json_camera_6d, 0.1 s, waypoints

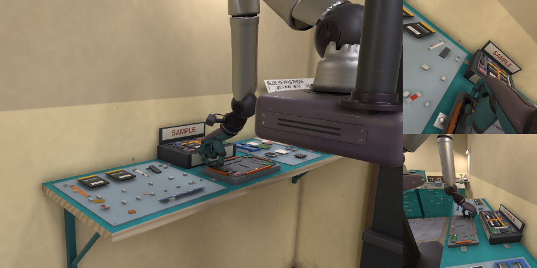R 32 102 1127, -2 98 21, -64 -18 74, 8, tips 17 30 107, 18 63 108, 6 44 72, -10 41 62, -22 40 56. Base. Camera 355, 3 -98 -21
{"arm": {"position": [0.032, 0.102, 1.127], "rotation": [-0.764, 0.120, -0.633, -0.644, -0.176, 0.744], "gripper": 0.008, "thumb": [0.017, 0.030, 0.107], "index": [0.018, 0.063, 0.108], "middle": [0.006, 0.044, 0.072], "ring": [-0.010, 0.041, 0.062], "little": [-0.022, 0.040, 0.056]}, "base": [0.000, 0.000, 0.000]}

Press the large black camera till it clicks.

{"arm": {"position": [0.033, 0.088, 1.125], "rotation": [-0.757, 0.114, -0.644, -0.653, -0.172, 0.737], "gripper": 0.008, "thumb": [0.017, 0.031, 0.107], "index": [0.017, 0.063, 0.108], "middle": [0.006, 0.044, 0.074], "ring": [-0.010, 0.041, 0.065], "little": [-0.021, 0.040, 0.058]}, "base": [0.000, 0.000, 0.000]}
